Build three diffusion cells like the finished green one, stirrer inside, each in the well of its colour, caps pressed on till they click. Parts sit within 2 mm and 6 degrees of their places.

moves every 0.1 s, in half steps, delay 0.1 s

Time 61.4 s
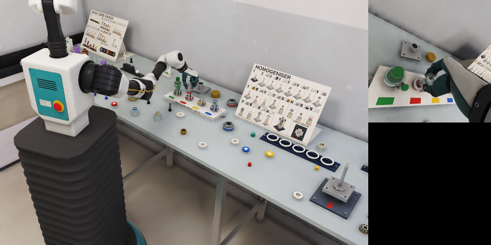C533 R519726690500600500587500549020t516528625i524563626m507563625r490543556l478541551e460687608

R498536498
R498530498
R498514498
R498504498
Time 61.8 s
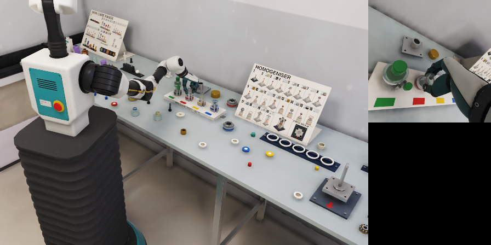C533 R519734690500600500587501549020t516528625i524563626m507563625r490543556l478541551e460688607

hold
hold
hold
R498494500t501506499i499496499m500498500
Rt499500500i500499500m500499500
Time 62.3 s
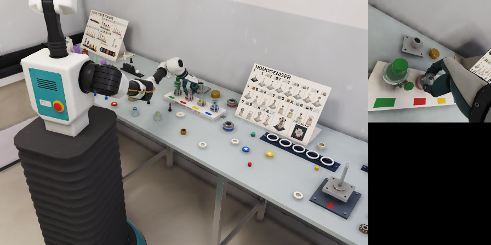C533 R519735690500600500587500549020t516528625i524563626m507563625r490543556l478541551e460688607

Rt500498500i500502500m500502500
R496494498t500496500i500504500m500504500
Rt500491499i500512499m500511499r500499502l500499502
R496494498t500488500i500514500m500513500r500496504l500499504
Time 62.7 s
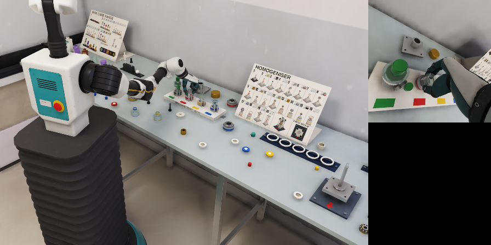C533 R519734690500600500587500549027t516525625i524566626m507566625r490543556l478541551e460687607

Rt500492500i500510500r500499505l500499503
R498490498t500497500r500499503l501499505
R498472498r500501504
R496452496500498498500l501499504
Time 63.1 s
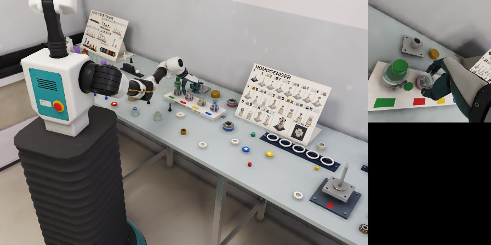C533 R519734690500600500587500549047t515516625i524578626m507578625r490541561l478540556e460688607

R482432487500486498500r500500503l500500502
R465428475500472500500r500500502
R443444462500454500500l500500501
R428468453500442500500r500499501
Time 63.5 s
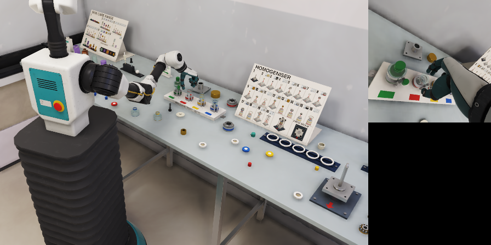C533 R514721687500600500579499562048t515516624i524578626m507578625r490541565l478539559e458694603

R420492455498434500500r500499501
R419500461498430502500r500499501
R419506471498426502500
R421508477500426502500
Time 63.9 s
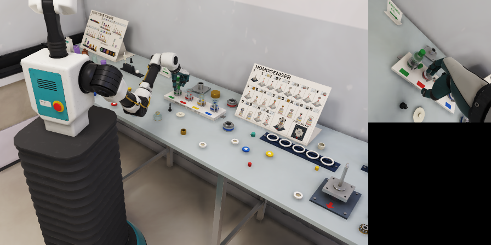C533 R502720680501600500550500586048t515516624i524578626m507578625r490540566l478539560e454703596

R422508485500426500500
R422508489500426500500
R420506497500424502500
R418506503500426502500
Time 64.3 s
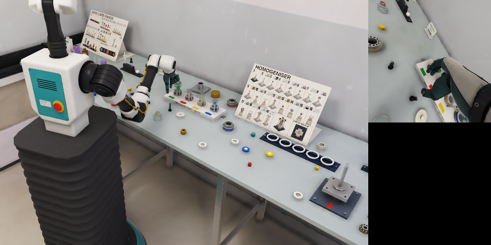C533 R487722677501600500505500600048t515516624i524578626m507578625r490540566l478539560e452707592

R414508511500428502500
R409510519500432502500
R411514525500440502500
R419516527500452500500
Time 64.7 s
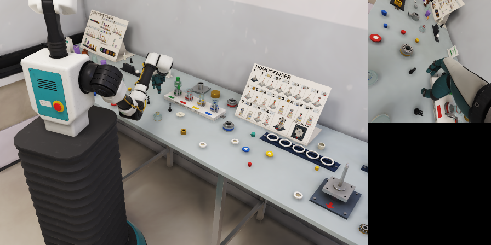C533 R472725680500600500460500592048t515516624i524578626m507578625r490540566l478539560e449706594

R435520524500466500500
R453522518500482500500
R476516509
R490506504500498500500
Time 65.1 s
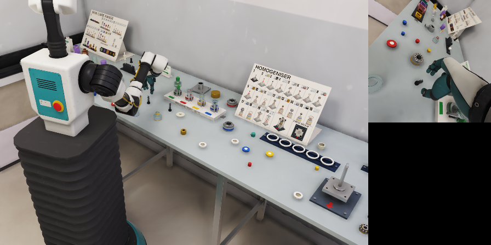C533 R461729684500600500442500582048t515516624i524578626m507578625r490540566l478539560e444703598

hold
hold
hold
R496506498t500512500i500488500m500489500
R496516498t500507499i499496499m500497499l501500499
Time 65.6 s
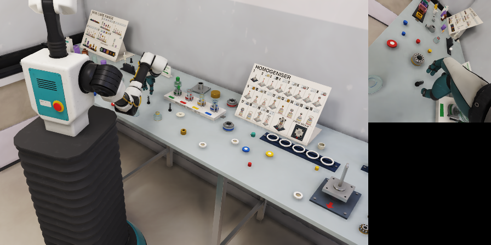C533 R460729685500600500442500581048t515516624i524578626m507578625r490540566l478539560e444702599

R496526498t500503500i499496500m500496500l501500500
R498526500t500503500i500496500m500495500
R498526500t500502500i500496500m500496500
R498524500t500504500i500496500m500495500
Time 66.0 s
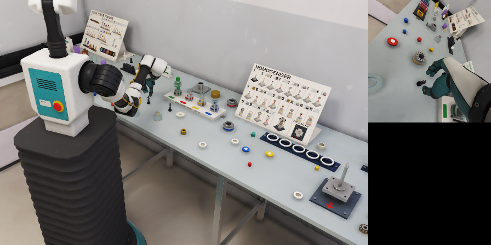C533 R460734685500600500442500581033t515523624i524571626m507571625r490540566l479539560e443703598

R498524498t500505499i500496499m500497499
R498520498t501514496i499492498m499493497r500500498l500500498
Rt500503500i500498500m500498500r500501500l500500499
Rt500506499i500497500m500496500r500501498l500500498
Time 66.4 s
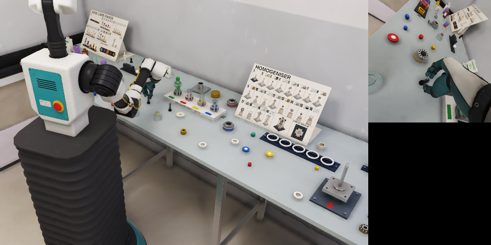C533 R460739685500600500442500581019t516530623i523564625m506565624r490540565l479539559e443704597

Rt499493502i501504501m500503502r500500501l500500501
Rm500503501
hold
Rt500504500i500496500m500495500
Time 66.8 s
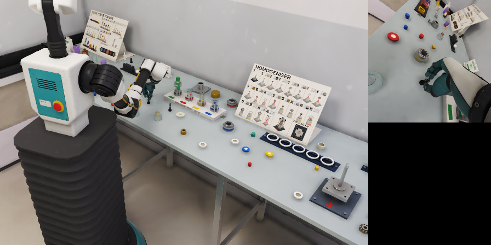C533 R460740685500600500442500581021t515529624i524565625m506565625r490540565l479539559e443705597

Rt500505500m500495500
Ri500495500m500495500
Rt500503500i500495500m500495500
Rt500503500i500495500m500495500
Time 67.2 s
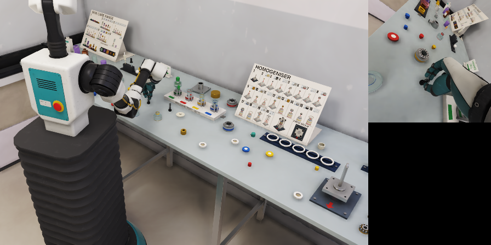C533 R460740685500600500442500581013t515533624i524561625m506560625r490540566l479539559e443705597

Rt500503500i500495500m500495500
Rt500503500i500495500m500495500
Rt500499500i500495500m500499500
Rt500501500i499497500m500499499
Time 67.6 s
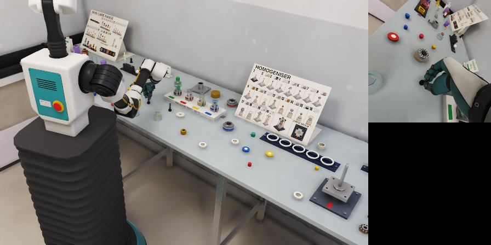C533 R460739685500600500442500581006t515535624i524556626m506555626r490540566l479539559e443705597

Rt500505498i499499499m500498498r500500499l500500499
R500488498500502500500i499500499r500500497l500500498
R506470494500504500500t500506498i500499499m500497499l500500497
R527452485500510500500t500505499r500500497
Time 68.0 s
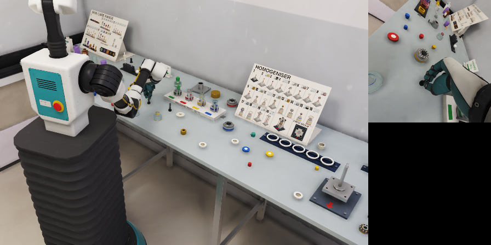C533 R460739685500600500442500581005t515535624i524555625m507555625r490540565l479539558e443705597

R553444474500520500500i499497499r500501498l500501498
R579444467500532500500
R593448467500540500500
R599450476500546500500
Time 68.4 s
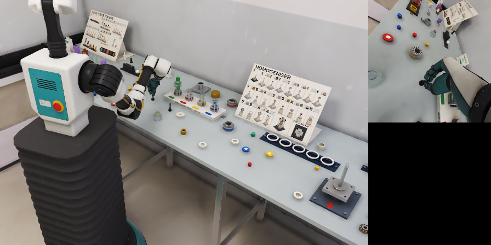C533 R469730681500600500452500588005t515535624i524555625m507555625r490541562l478540556e448706594

R601454486500550500500
R598452498500552500500
R596454507500552498500
R595452519500550498500
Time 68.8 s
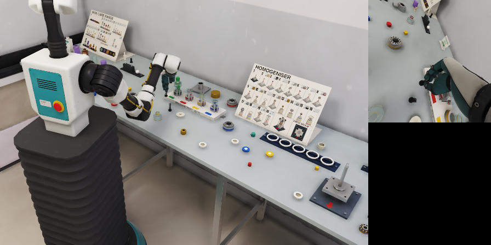C533 R488722678499600500482500598005t515535624i523555625m507555625r490541561l478540556e459705592

R597454532500548498500
R595456539500542498500
R586466545500534498500
R572480545500526498500
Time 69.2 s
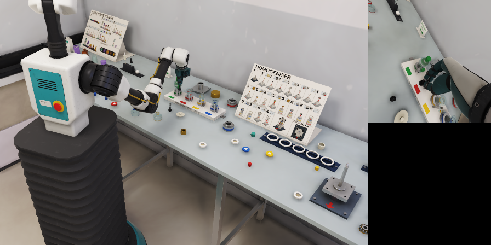C533 R507714683500600500513500599005t515535624i523555625m507555625r490541561l478540556e467696597

R551500536
R527510521500506498500
hold
R500500502
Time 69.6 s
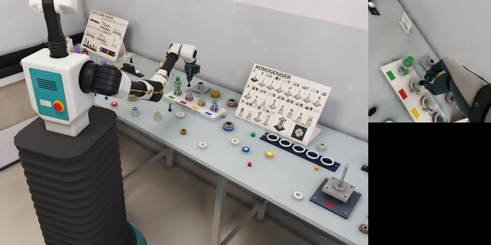C533 R518713690500600499525501597005t515535624i523555625m507555625r490541561l478540556e471686603

hold
R496496500502500500500
hold
hold
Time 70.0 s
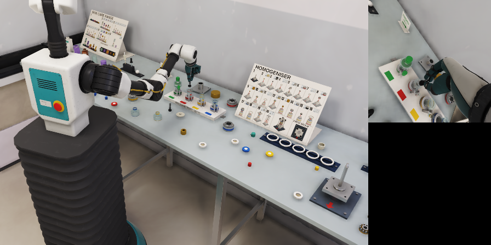C533 R519713690500600500525500597005t515535624i523555625m507555625r490541561l478540556e471686603

R498508500
R498518500
R498532500
R498536500
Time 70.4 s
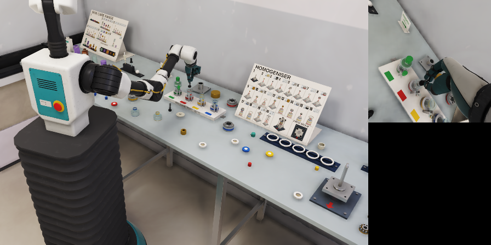C533 R519715691500600500525500597005t515535624i523555625m507555625r490541561l478540556e471686603

R498540500
R498538500
R496534498
R496526498
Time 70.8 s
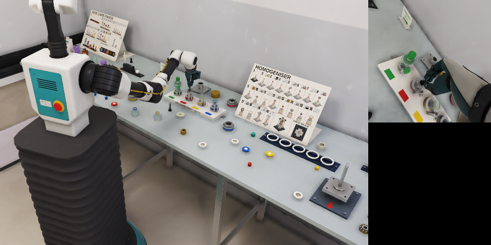C533 R519723691500600500525500597005t515535624i523555625m507555625r490541561l478540556e470688602

R496514498
hold
hold
R498496498t500503499i500499499m500498499r500500499
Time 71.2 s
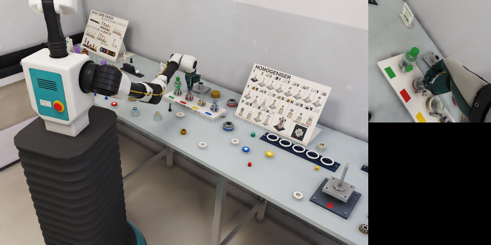C533 R519727691500600500525500597005t515535624i523555625m507555625r490541561l478540556e470689602

R498494498t500501500i500499500m500499500r500500499
Rt500499500i500501500m500501500r500500501
R496490498t500497500i500503500m500503500r500500501
R492478494t500495500i500505500m500505500
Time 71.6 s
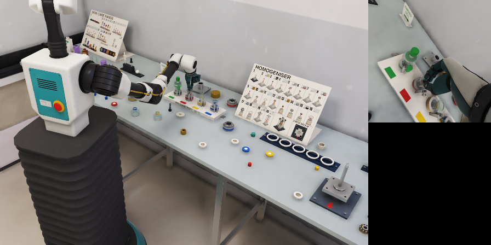C533 R519727691500600500525500597006t515534624i524555625m507555626r490541561l478540555e470689602

R484464487t500491500i500511500m500512500r500500502l500500502
R461464465t500495500i500509500m500509500
R436474444t500498500r500500502
R413496421r500500502l500500501
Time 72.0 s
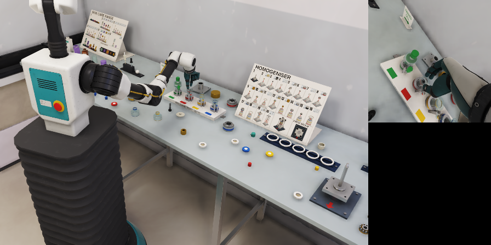C533 R517722689500600501525499597024t515527624i524565625m507565625r490541563l478540557e469692600

R403512412l500500501
R407524413r500500502
R419528425r500499501l501499502
R442530446
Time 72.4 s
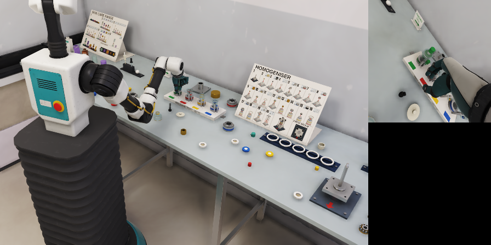C533 R500724673500600501525499597025t515527624i524567625m507567625r490541565l478540558e458709587

R459532465
R479520483
hold
R496498498
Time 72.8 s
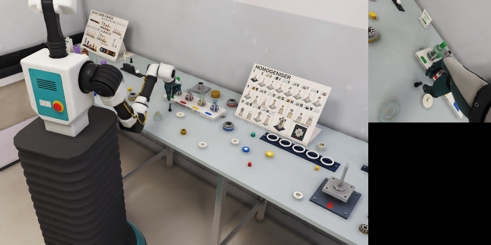C533 R492729666500600501525499597025t515527624i524567625m507567625r490540566l479539560e451715580

hold
hold
R498508498
R498522500
R498538498
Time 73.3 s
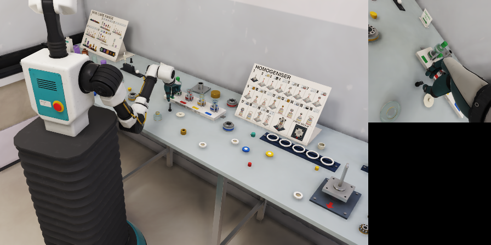C533 R492731665500600500525500597025t515527624i524567625m507567625r490540566l479539560e451715580

R498542500
R498536498
R498526500
R496514498
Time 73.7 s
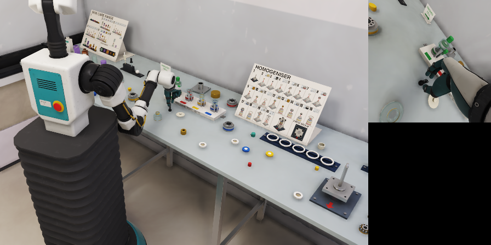C533 R492738665500600500525500597025t515527624i524567625m507567625r490540566l479539560e450717578

hold
hold
R498494500
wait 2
Rt500505500i500495500m500495500
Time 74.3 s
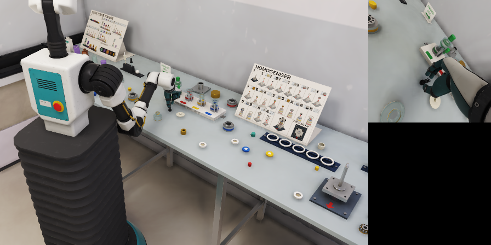C533 R492740665500600500525500597025t515527624i524567625m507567625r490540566l479539560e450717577

hold
Rt500505500i500495500m500494500
Rt500504500i500495500m500494500
Rt500504500i500495500m500494500
